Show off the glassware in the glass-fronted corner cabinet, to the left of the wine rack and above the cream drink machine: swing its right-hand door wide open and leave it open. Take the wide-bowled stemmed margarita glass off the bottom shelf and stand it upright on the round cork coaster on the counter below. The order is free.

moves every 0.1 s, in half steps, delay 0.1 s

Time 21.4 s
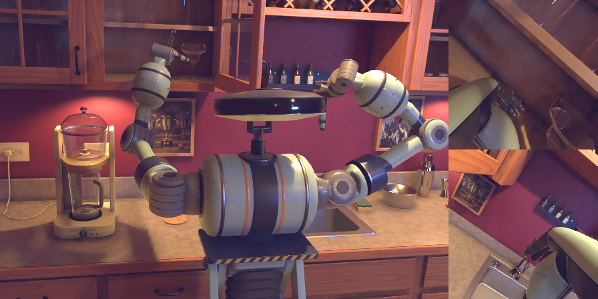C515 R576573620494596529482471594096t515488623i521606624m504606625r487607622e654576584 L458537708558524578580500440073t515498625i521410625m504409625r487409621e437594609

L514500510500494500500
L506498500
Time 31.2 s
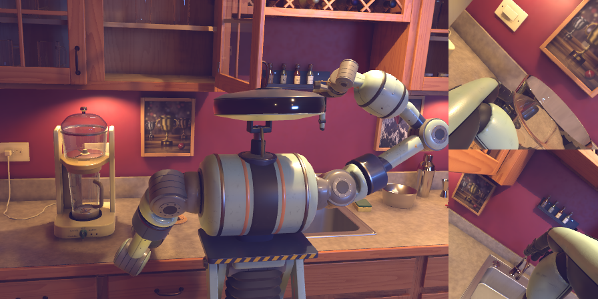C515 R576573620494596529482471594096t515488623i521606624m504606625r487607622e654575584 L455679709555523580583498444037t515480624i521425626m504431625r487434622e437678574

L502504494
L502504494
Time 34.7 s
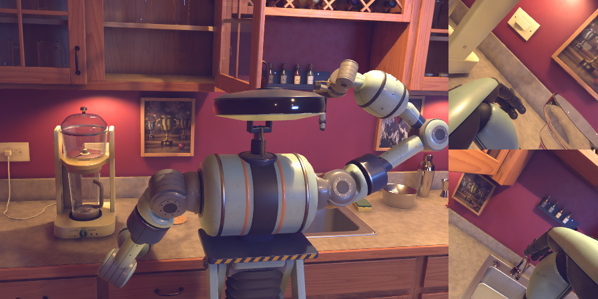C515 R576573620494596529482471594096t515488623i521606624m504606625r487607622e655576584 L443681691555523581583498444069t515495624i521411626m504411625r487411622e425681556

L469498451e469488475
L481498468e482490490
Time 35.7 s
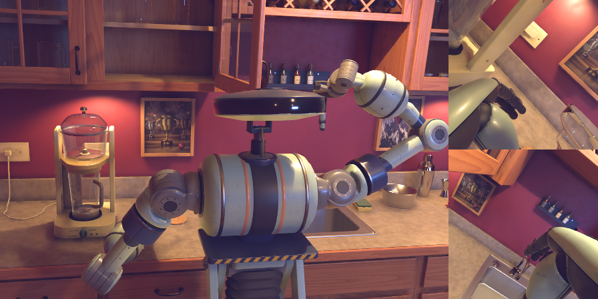C515 R576573620494596529482471594096t515488623i521606624m504606625r487607622e655576584 L438681684555523580583498444069t515495624i521411626m504411625r487411622e420680549

hold
hold
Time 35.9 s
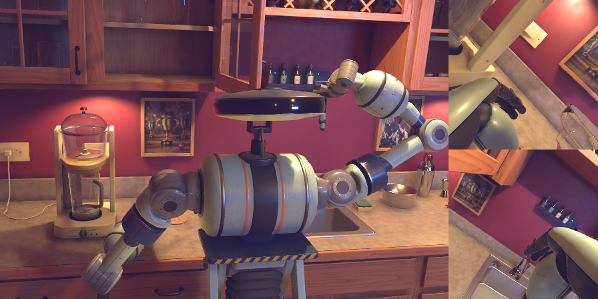C515 R576573620494596529482471594096t515488623i521606624m504606625r487607622e655576584 L438681684555523580583498444069t515495624i521411626m504411625r487411622e420680549

hold
hold
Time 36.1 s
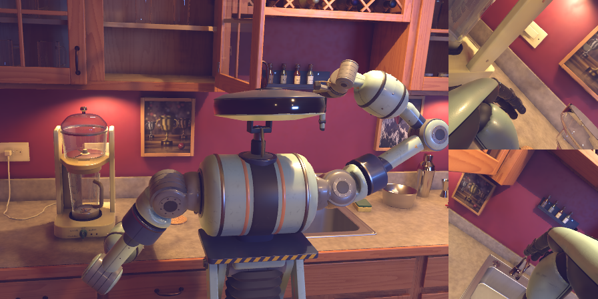C515 R576573620494596529482471594096t515488623i521606624m504606625r487607622e655576584 L438681684555523580583498444069t515495624i521411626m504411625r487411622e420680549

hold
hold
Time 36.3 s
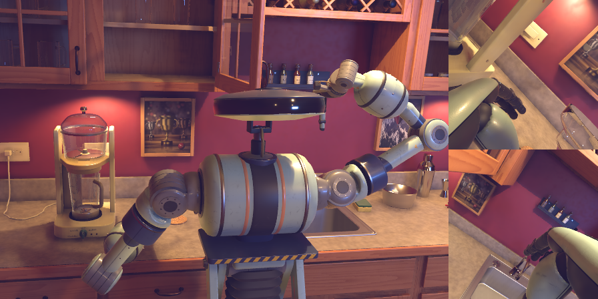C515 R576573620494596529482471594096t515488623i521606624m504606625r487607622e655576584 L438681684555523580583498444069t515495624i521411626m504411625r487411622e420680549

hold
hold
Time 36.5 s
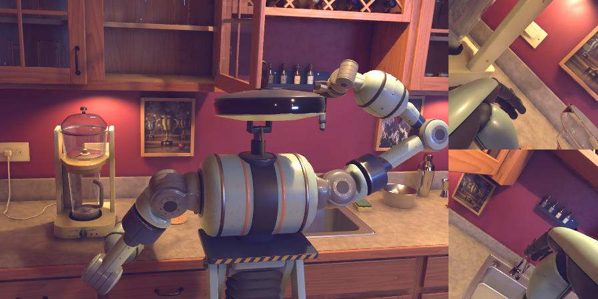C515 R576573620494596529482471594096t515488623i521606624m504606625r487607622e655576584 L438681684555523580583498444069t515495624i521411626m504411625r487411622e420680549

done
